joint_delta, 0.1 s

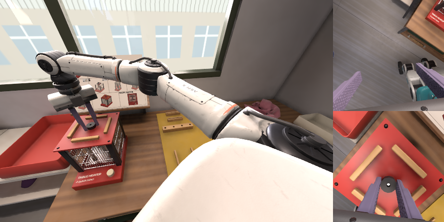R joints 98 13 -90 48 95 -96 42, 608 -133 247, 0 0 -100, -12 -99 0, 35. L joints 155 52 -122 91 127 -112 35, 379 330 474, 0 0 -100, 0 -100 0, 128. Torso joints 387. Base. Head -51 37. Camera 125 -67 590, 50 -62 -60, -78 -63 0

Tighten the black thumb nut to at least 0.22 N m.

R496501510504491496773465 L500501500500500500500500 B500500500 E500500
